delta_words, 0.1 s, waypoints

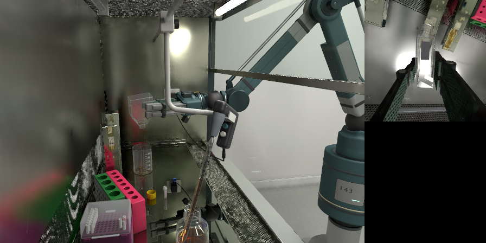R -134 181 995, -91 3 -42, 40 31 -86, 38. Camera 458, 0 23 97, 100 1 0

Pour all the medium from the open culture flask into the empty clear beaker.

R left 7 up 10 away 20 tipnear 11 cw 1 tipright 3 close 5
